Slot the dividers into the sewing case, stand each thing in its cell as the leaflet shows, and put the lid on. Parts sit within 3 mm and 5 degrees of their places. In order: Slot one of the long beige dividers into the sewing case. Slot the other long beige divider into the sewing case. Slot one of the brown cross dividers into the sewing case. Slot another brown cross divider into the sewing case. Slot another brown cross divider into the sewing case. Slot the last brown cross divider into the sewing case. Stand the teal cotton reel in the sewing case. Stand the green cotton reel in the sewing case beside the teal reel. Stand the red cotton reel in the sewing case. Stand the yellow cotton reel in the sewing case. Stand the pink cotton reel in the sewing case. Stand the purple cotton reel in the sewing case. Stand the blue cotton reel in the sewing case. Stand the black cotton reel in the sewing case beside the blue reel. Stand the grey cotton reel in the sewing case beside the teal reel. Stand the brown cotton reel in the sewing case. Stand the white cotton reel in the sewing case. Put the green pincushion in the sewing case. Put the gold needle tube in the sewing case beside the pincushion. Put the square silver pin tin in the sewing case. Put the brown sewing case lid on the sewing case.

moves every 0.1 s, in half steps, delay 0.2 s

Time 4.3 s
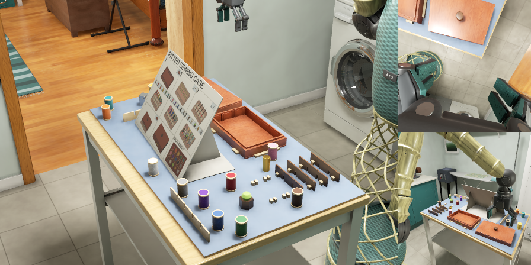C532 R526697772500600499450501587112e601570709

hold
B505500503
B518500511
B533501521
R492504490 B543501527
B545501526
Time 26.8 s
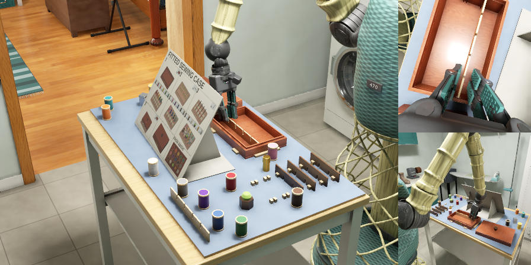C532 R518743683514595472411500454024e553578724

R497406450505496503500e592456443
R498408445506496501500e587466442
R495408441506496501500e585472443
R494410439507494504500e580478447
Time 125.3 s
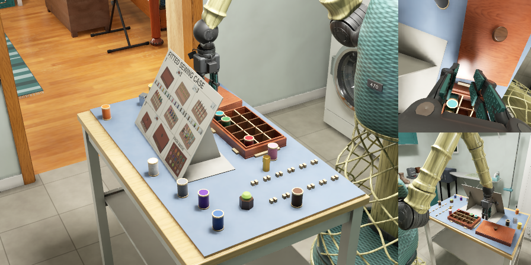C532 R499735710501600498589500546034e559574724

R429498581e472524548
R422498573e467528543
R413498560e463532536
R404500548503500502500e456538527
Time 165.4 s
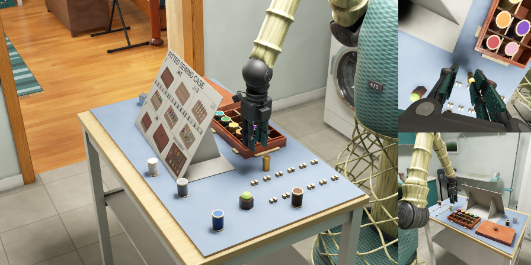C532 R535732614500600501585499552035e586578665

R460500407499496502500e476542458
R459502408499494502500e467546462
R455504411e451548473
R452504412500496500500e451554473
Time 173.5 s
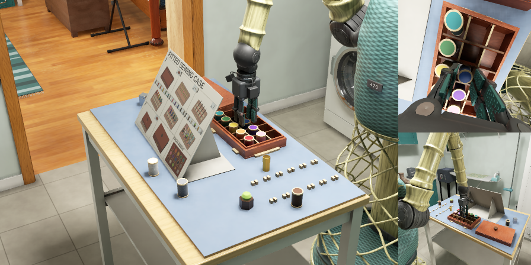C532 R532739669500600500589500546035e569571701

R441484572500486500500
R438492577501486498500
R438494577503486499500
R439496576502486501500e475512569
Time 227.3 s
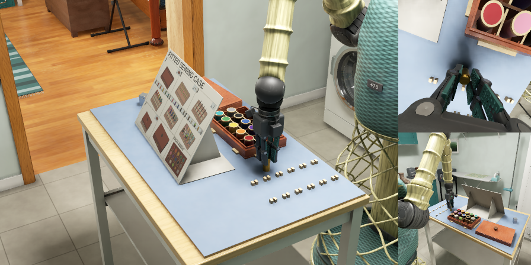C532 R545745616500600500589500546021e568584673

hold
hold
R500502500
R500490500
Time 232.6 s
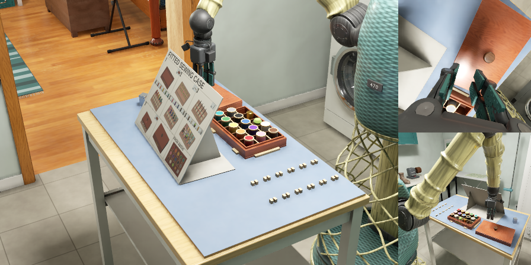C532 R495730719501600499573500568035e557585774

R410504542502484501500e467546529
R405504527502484501500e458550517
R402508509502484501500e450550503
R401506495501484503500e444550488
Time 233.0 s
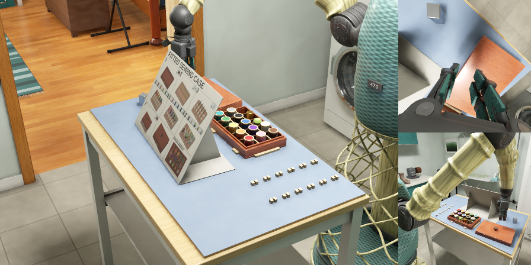C532 R477730731501600499565500576035e552595784

R401506486501486503500e443548478
R404506481501486503500e443548471
R413510479501488503500e447546469
R428518481501490503500e454542471
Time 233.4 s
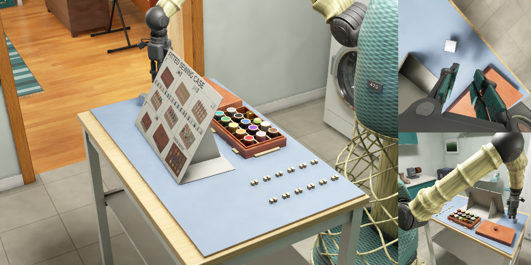C532 R455732732501600500556500583035e540606783

R456524488e468530479
R482524492e481518489
R496514495499498502500e491508495
Re498502499
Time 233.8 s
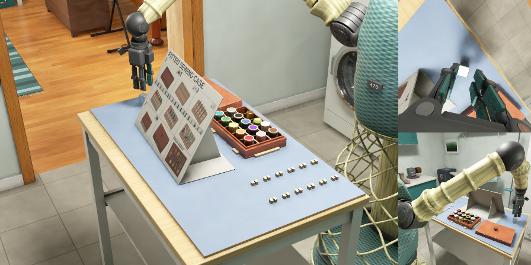C532 R440736729501600500550499587035e530615778

hold
hold
hold
hold
hold
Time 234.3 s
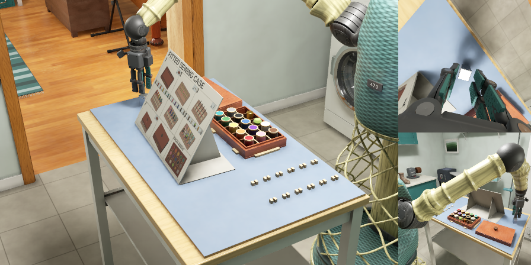C532 R439737729500600500549500587035e529616777

R504498498
R504496498
hold
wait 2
R503518499502502501509
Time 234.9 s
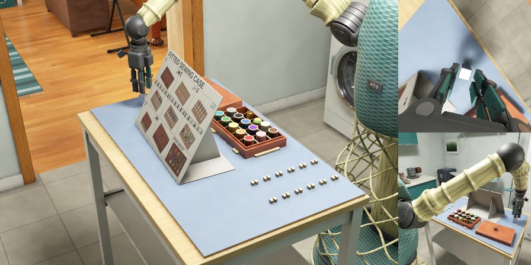C532 R439737728500600500549500587035e529616777

R504534500
R503536502500502500500
R502528501e492516502
R502514501e495512504
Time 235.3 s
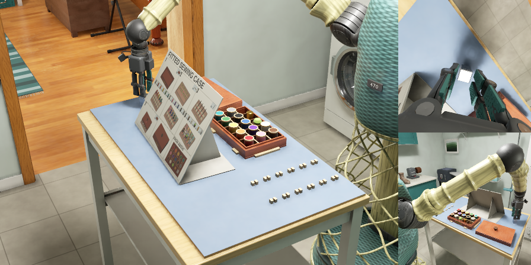C532 R440742729500600500550500587035e528617776

hold
hold
hold
hold
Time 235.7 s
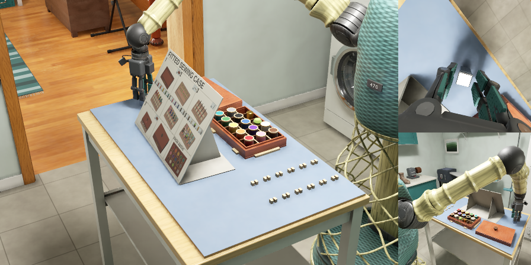C532 R440745729500600500550500587044e527619776

hold
R501498498500500500481
hold
hold
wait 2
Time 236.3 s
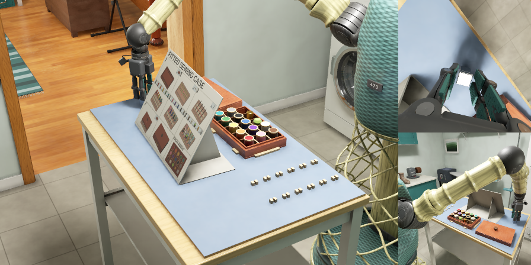C532 R440745729500600500550500587028e527619776

R503500499500500500495
hold
hold
hold
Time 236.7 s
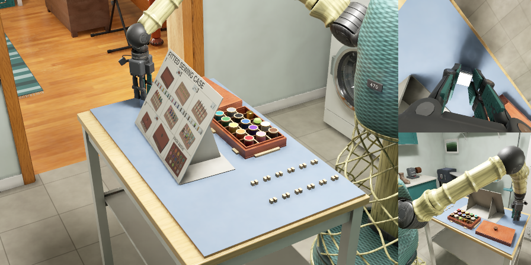C532 R440745729500600500550500587028e527619776

R500478500
R506458501
R535450504500506500500
R568458510502512501500e547452527
R592468513502514501500
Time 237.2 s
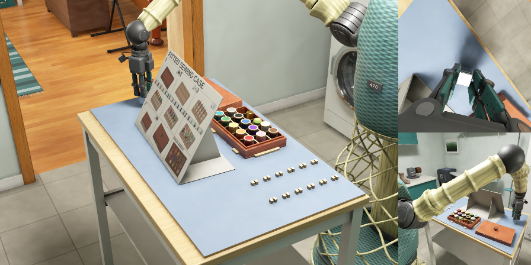C532 R440741729500600500550500587028e529617777

R605478515501516498500
R607482512499516497500e562444520
R607480503499516497500e561444515
R607484489501518498500e554442495
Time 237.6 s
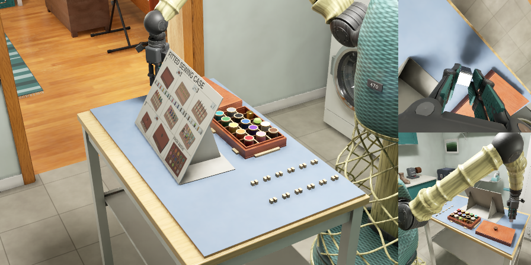C532 R458734732499600500559500581028e541604782

R605486471501518498500e546442476
R601490455501518498500e540446463
R596492447499518497500e534450455
R595494442499518497500e529454447
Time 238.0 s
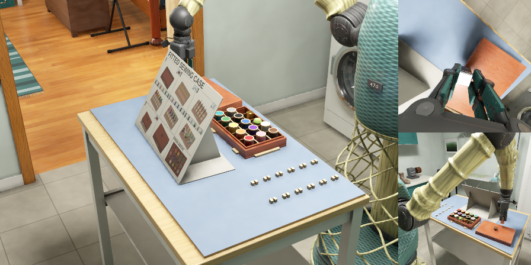C532 R481731730499600500569500573028e553592782

R592494438498516499500e529456443
R590496437498516499500e529456438
R590496437498518499500e529460436
R591494435498518499500e528462433
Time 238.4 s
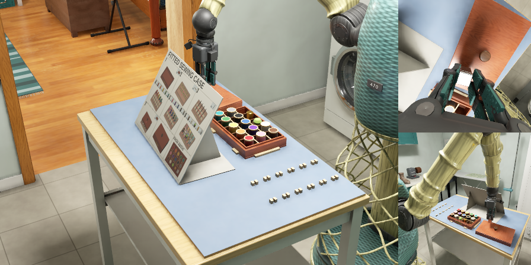C532 R502729718500600500578500563028e561580769

R589496436498516499500e529464431
R584496436498516499500e527470430
R574504441499514497500e522478432
R546530462499510497500e490498434
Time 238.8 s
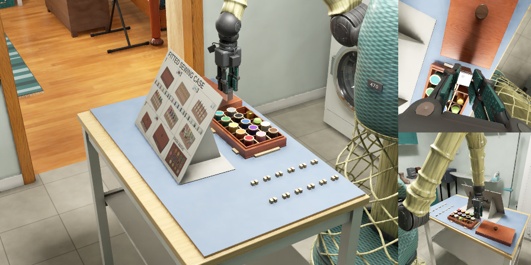C532 R521728704500600500585500552028e567571753

R517556482e459516439
R503562495498500499500e452524448
R500552500e459522455
R503534499e470516464
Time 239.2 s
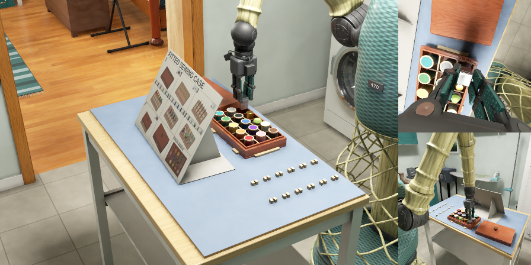C532 R532734696501600500589499546028e566570738

R503522499e481510473
R500512500e491506483
Re499502495
R500502500
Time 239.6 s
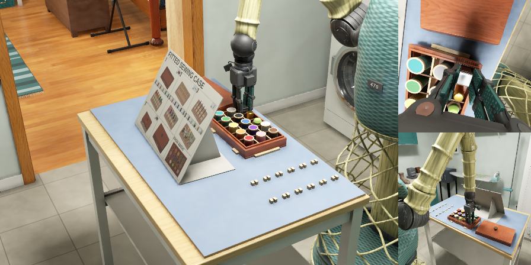C532 R532743696501600500589500546028e559574730

hold
hold
R500502500500500500510
R500502500500500500506
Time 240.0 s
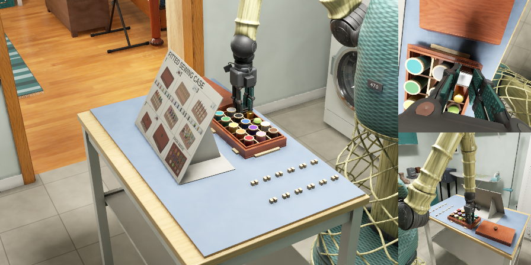C532 R532743696501600500589500546028e559574729

hold
hold
hold
hold
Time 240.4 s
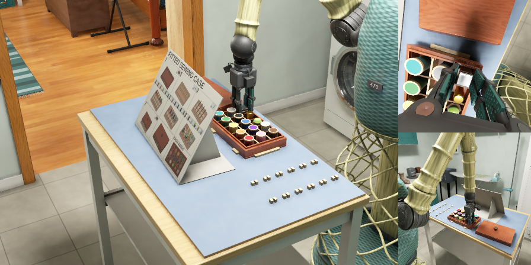C532 R532744696501600500589499546035e559574729

hold
hold
R500500500
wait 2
R500480500
R498458503
R484454523500498500500e527486572
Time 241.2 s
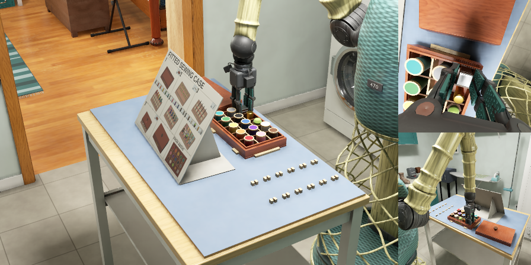C532 R532744696501600500589499546035e559574729

R465464544500496500500e515498588
R446482561500496500500e503510590
R436494574502496501500e492520584
R435498578502494501500
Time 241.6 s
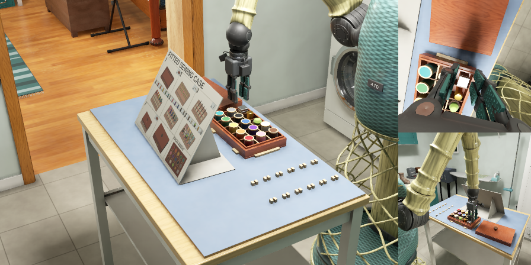C532 R526735702501600499588500548035e564571743

R435498578502494501500
R434500577502496501500e492526569
R434500577502496501500e493528563
R442502570502496501500e494514529
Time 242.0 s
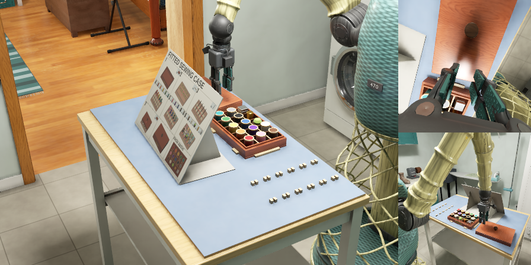C532 R512734719501600499586500551035e563576762

R451502559502496501500e494502494
R466504538e491498481
R481506521e490500482
R491504511
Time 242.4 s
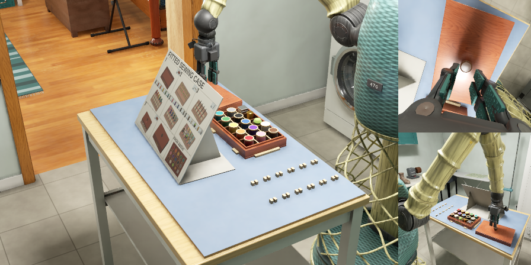C532 R500735734501600499584500554035e561580771

hold
hold
R501498498
hold
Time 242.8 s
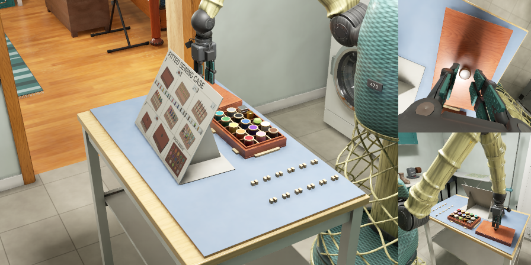C532 R498736736500600500584500553035e560581769

hold
hold
hold
R502522501502498501508
R503544502
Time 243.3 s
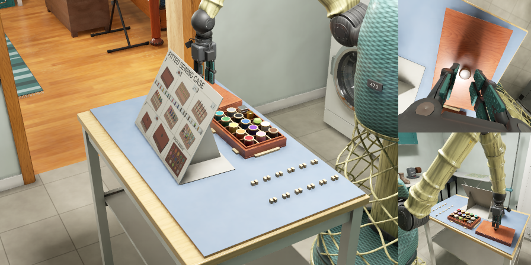C532 R498736736500600500584500554035e560580769

R502546501
R500536500
R500518500
hold
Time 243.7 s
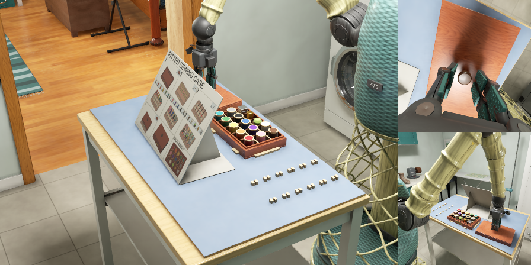C532 R498743736500600501584499554043e555583765

hold
hold
R503500499500500500460
R503498499500500500460
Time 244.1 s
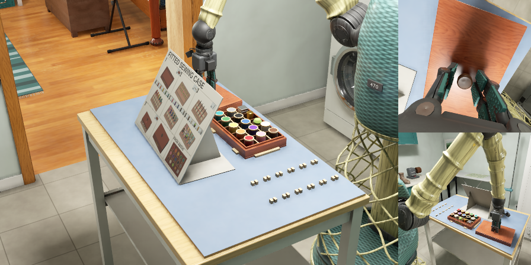C532 R498746736500600501584500554043e553584764

R501498498500500500460
hold
hold
hold
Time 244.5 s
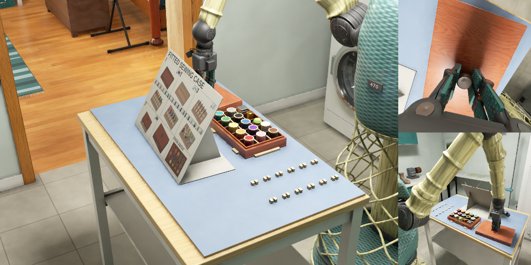C532 R498746736500600501584500554027e553584764

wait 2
R500478500e518494517
R502454497e537482524
R512432484500502500500e550468513
R521424464e554460495
R530434437500502500500e545460471
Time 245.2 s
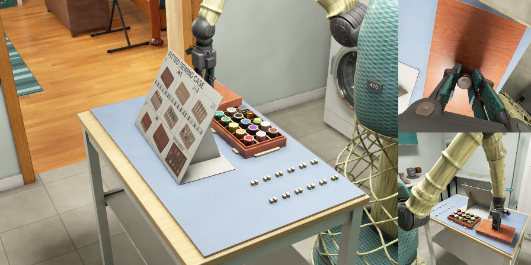C532 R498741736500600500584500554027e556583767

R540454417500504500500e532466449
R546474406500504500500e520470438
R550484404500504500500e514478434
R551492402e508482431
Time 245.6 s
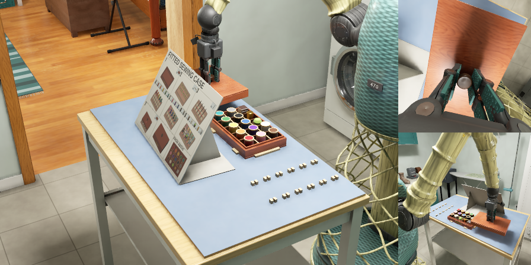C532 R504728723500600501585500552027e566574760

R551496402498502499500e505486429
R549498401498504499500e506488427
R549502401e507492425
R549502406498502499500e508494428
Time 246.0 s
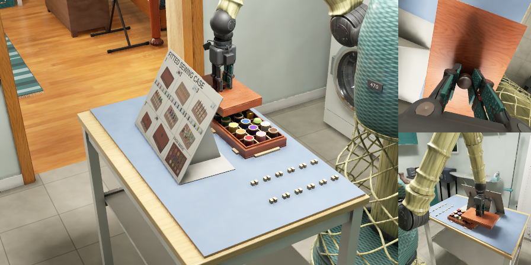C532 R515726703500600501587500550027e569569744

R546504411498504499500e508496431
R541506419e505498436
R535510428e502502441
R528520445498502499500e494508448
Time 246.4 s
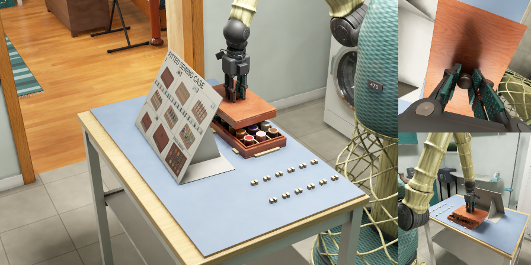C532 R526726682500600502588499548027e571567726

R520530463e485514454
R509536480e478518462
R501536494e476518470
R500528500e480516479
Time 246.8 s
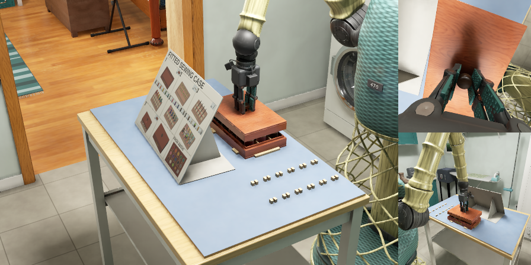C532 R532731670500600501589499547027e571568713

R502518501e488510486
R502508501e495506492
Re498502499
R500502500
